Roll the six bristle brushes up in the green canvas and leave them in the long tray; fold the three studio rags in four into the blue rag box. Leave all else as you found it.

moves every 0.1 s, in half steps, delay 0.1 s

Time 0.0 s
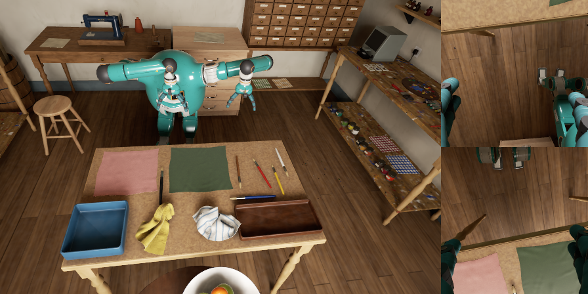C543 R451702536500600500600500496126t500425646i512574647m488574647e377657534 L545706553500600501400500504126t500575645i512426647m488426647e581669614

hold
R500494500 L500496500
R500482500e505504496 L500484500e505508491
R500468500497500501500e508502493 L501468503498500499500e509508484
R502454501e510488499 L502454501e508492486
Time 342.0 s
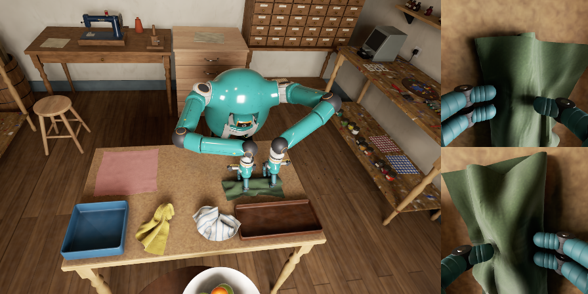C543 R542744444500600500489500599041t500470630i512528631m488528631e471692466 L575743451500600500511500401040t500529630i512472631m488472631e632653489

Ri500501500m500501500 Lt500501500i500499500m500499500
R496492499 L504494501
R490484497t500498500i500502500m500502500 L508484503t500502500i500498500m500498500
R482474496 L513474506
R478468497t500498500i500502500m500502500 L517470506t500502500i500498500m500497500
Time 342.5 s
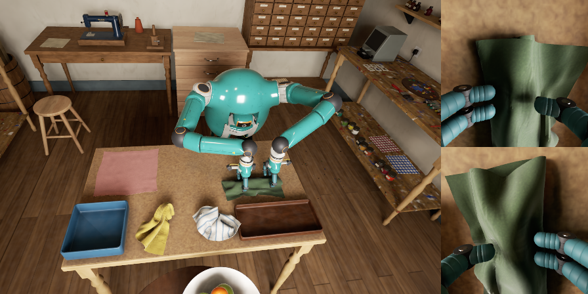C543 R541742443500600500489500599042t500470630i512529631m488529631e470691466 L576741451500600500511500401042t500530630i512471631m488472631e633652490

R478470495 L515472506m500498500
R484476496t500499500 L511478506
R492486499 L508488503
hold
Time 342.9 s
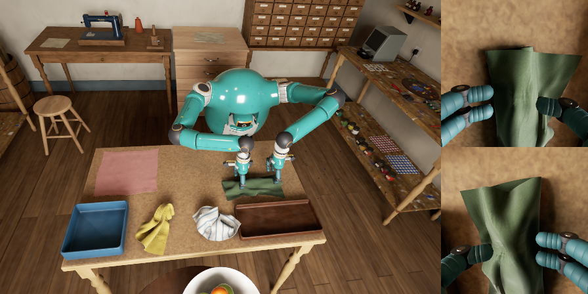C543 R537736443500600500489500599045t500468630i512531631m488531631e467688467 L579735453500600500511500401045t500532630i512470631m488469631e637650493

R500500500
hold
Li500499500
Lt500505505i500494505m500495505
Lt500518514i500481513m500482513
Lt500532516i500467516m500467516
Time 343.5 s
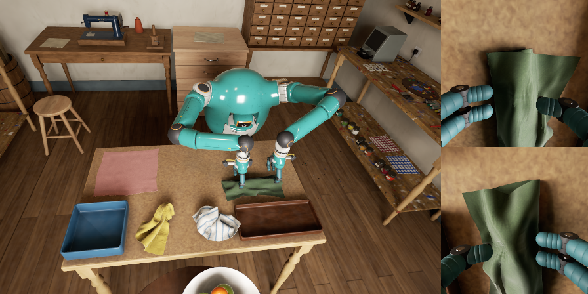C543 R537735443500600500489500599046t500468630i512531631m488531631e466688467 L580735453500600500511500401051t500534632i512466634m488466633e637650493

Lt500533511i500464510m500464510
Lt500523504m500475504
Lt500514500i500488500m500488500
Lt500507499i500496500m500496500
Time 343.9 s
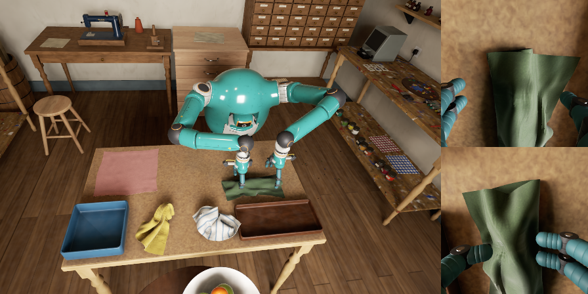C543 R537735443500600500489500599046t500468630i512531631m488531631e466688467 L580735453500600500511500401125t500570647i512428647m488428647e637650493

hold
hold
Rt500495505i500505505m500505505
Rt500484513i500519513m500519513
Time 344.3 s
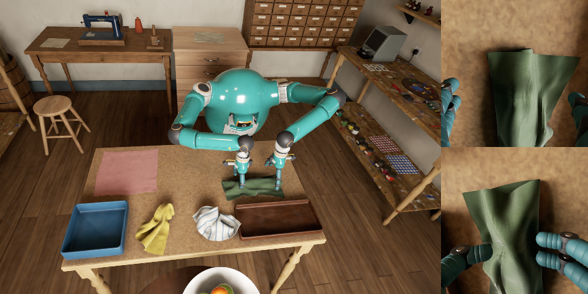C543 R537735443500600500489500599048t500467631i512532632m488532632e466688467 L580735453500600500511500401126t500575646i512426647m488426647e637650493

Rt500470516i500533515m500533516
Rt500464511i500536510m500536511
Rt500476505
Rt500485500m500512500
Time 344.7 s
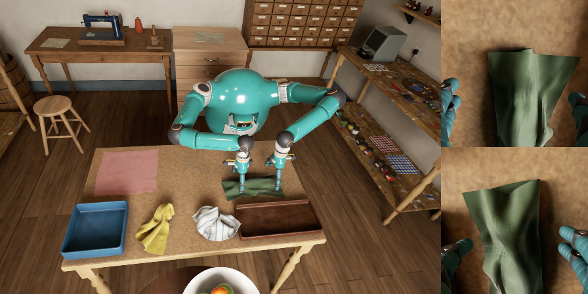C543 R537735443500600500489500599115t500435647i512567647m488567647e466688467 L580735453500600500511500401126t500575646i512426647m488426647e637650493

Rt500494499i500504500
hold
Rt500501499i500499500m500499500 Lt500498500i500501500m500501500
R494500497t500504501i500495501m500497501 L504500501t500495502i500504501m500504501
R488500496t500503500i500497500m500497500 L508500501t500497500i500503500m500503500
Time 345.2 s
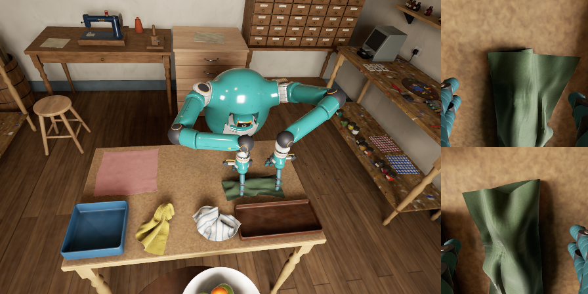C543 R537735443500600500489500599126t500426646i512574647m488574647e466688467 L580735453500600500511500401126t500575646i512426647m488426647e637650493

R486500498t500502500 L510500501i500501500m500501500
R484500498t500505501i500497501m500496501 L512500502t500494501i500504501m500504501
R480502495t500501499i500498499m500499499 L514502504t500499499i500502499m500502499
R478502495t500503499i500496499m500497499 L516502504t500497499i500504499m500503499
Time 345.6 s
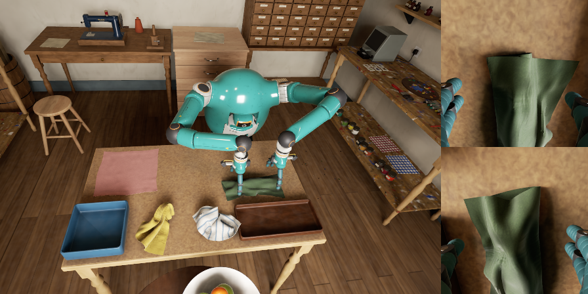C543 R534735442500600500489500599123t500430646i512570647m488570647e464688467 L582735453500600500511500401124t500570646i512429647m488429647e639650494

R478500497t500502499i500497499m500497499 L516500504t500498499m500502499
R478500497t500503500i500495500m500496500 L516500502t500497500i500504500m500504500
R480502495t500503500i500495500m500495500 L516500502t500497500i500505500m500505500
R480502495t500503500i500494500m500495500 L514502504t500497500i500505500m500505500
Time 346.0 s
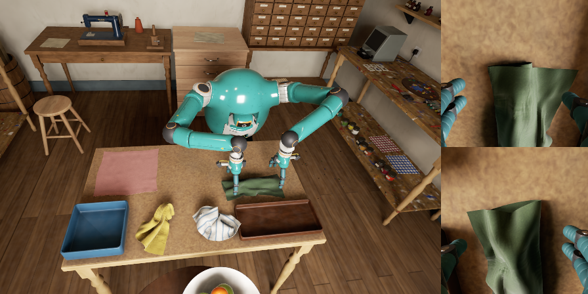C543 R529736441500600500489500599115t500433646i512565646m488566647e460688469 L585735454500600500511500401116t500566646i512434646m488434647e641650495

R482500496t500503500i500495500m500496500 L514502504t500497500i500505500m500504500
R484500498t500506500i500495500m500496500 L512500502t500494500i500505500m500504500
R486500498t500503500i500496500m500496500 L510500501t500498500i500505500m500504500
R490500499t500502500i500497500m500496500 L508500501t500498500i500504500m500505500
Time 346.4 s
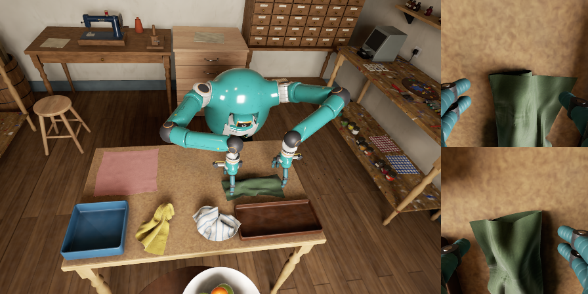C543 R525736441500600500489500599105t500438646i512559646m488561647e457688470 L588735454500600500511500401106t500562646i512440647m488439647e644650497

R494502499t500502500m500496500 Lt500498500i500503500
Rt500503500
R500500500t500501500i500498500m500499500 Lt500497500
Rt500505501i500494501m500495501 Lt500497500i500504500m500504500
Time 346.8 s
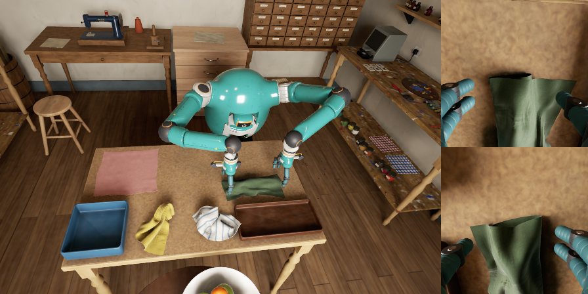C543 R524736440500600500489500599098t500442646i512556646m488556647e456688470 L589735454500600500511500401098t500559646i512444647m488444647e645650497

Rt500501500i500499500m500499500 Lt500492501i500508501m500508501
Rt500503500i500498500m500497500 Lt500499500i500501500m500501500
R502504500t500499499i500502499m500502499 L500504498i500497500m500498500
R504512502i500502500 L499512496t500503499
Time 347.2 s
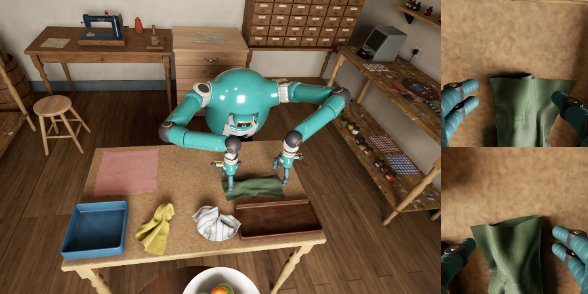C543 R524736440500600500489500599092t500444646i512553647m488554647e456688470 L589735454500600500511500401089t500554646i512448647m488448647e644650497

R503520504502500500500m500502500 L499520494
R503524506 L499524492502500500500m500498500
R505524505502500500500 L499526494
R503522504 L499522496502500500500
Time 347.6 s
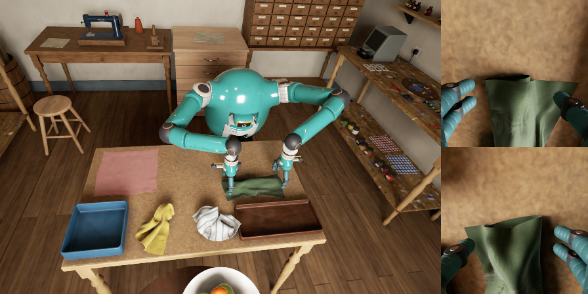C543 R525740441500600501489499599096t500443645i512556647m488556647e456690470 L589739453500600501511501401095t500556646i512445647m488445647e644652495

R502518502 L501518496e493506493
R502514502 L500514498e493500495
R500512500 L500510500
R500510500 L500510500
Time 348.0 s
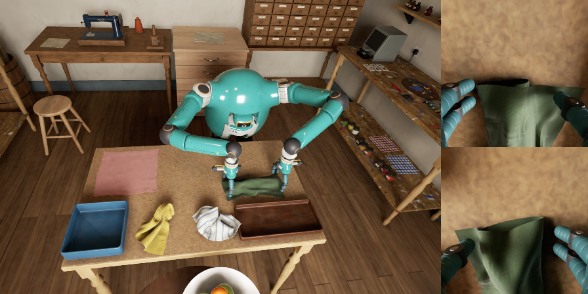C543 R525744442500600501489499599096t500443645i512556647m488556647e456692470 L589743452500600502511502401095t500556646i512445647m488444647e642654494

R500510500 L500510500
R500506500 L500506500
R500504500 Lt500501500
hold
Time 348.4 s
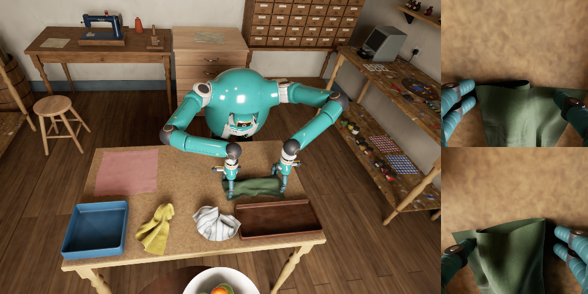C543 R525745442500600501489499599096t500443645i512556647m488556647e456693470 L589745452500600501511501401095t500557645i512445647m488444647e642654494

hold
R501504496t500498500i500502500m500502500 L501504496t500502500i500498500m500498500
R501502494t500497500i500503500m500503500 L503504494t500504500i500496500m500497500
R499502492t500496500 L503504494t500505500
R499504490t500495500i500503500m500503500 L503504494t500507500i500496500m500496500
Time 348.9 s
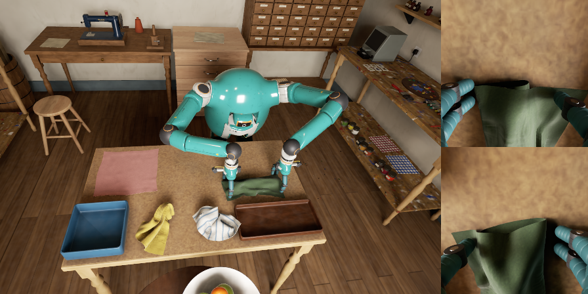C543 R525745441500600501489499599098t500442645i512557647m488557647e457693470 L589745452500600501511501401098t500558645i512442647m488442647e642654493

R501502490t500495500 L503504494t500507500
R501502490t500494500i500503500m500502500 L503504492t500508500i500497500m500497500
R499502490i500502500 L503504492t500506499
R499502490t500495500i500502500m500503500 L503504492t500506499i500497500m500497500
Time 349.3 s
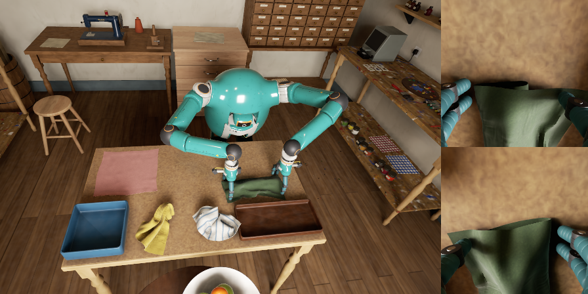C543 R525745440500600501489499599105t500438645i512560647m488560647e457693470 L589745451500600501511501401107t500563646i512439647m488439647e642655493

R499502490m500502500 L503502494
R499502490t500496500i500503500m500503500 L503502494t500505499i500497500m500496500
R499502492i500502500 L503502494
R501502492t500497499i500503500m500503500 L501502494t500504499i500497500m500497500
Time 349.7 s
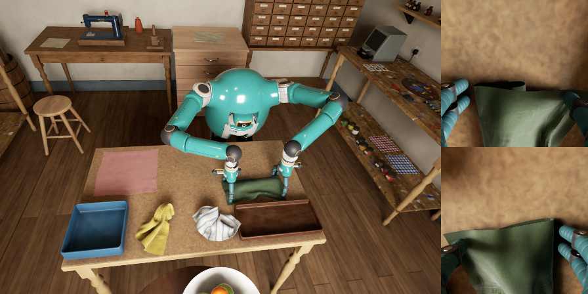C543 R525745438500600501489499599111t500434646i512562647m488562647e458693470 L590745450500600501511501401115t500568645i512436647m488436647e642655493

R501502490 L501502494
R499502490 L503502494t500503500i500498500
hold
hold
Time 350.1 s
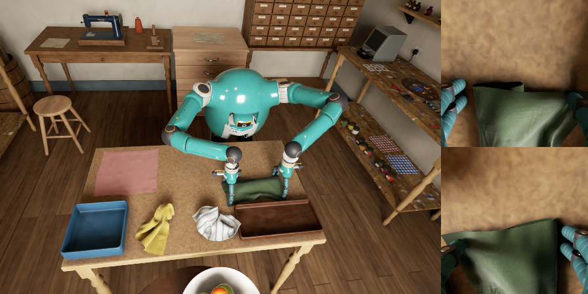C543 R525745436500600501489499599116t500432645i512564647m488565647e459693470 L590745449500600501511501401121t500572644i512433647m488433647e641656493

Lt500500501
Rt500500501 Lt500499501
Lt500498501
Rt500501501 Lt500498500
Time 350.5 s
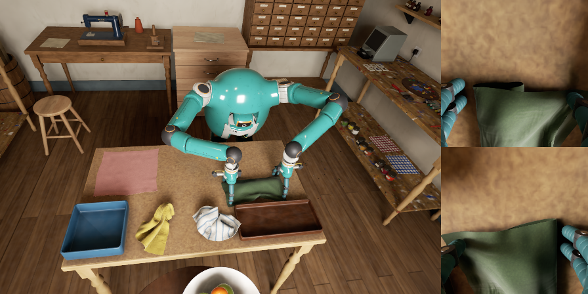C543 R525745436500600501489499599116t500432645i512565647m488565647e459693470 L590745449500600501511501401122t500572645i512433647m488433647e642656493

R500500500t500502500m500501500 L500500500t500495501i500502500m500502500
R500492500t500506501i500497501m500497501 L500492500t500493502i500504501m500503501
R500482502500500500500t500504500i500497500m500497500 L500482502500500500500t500486503i500509502m500509502
R498478504498500500500t500505501 L498478504498500500500t500496500i500503500m500503500
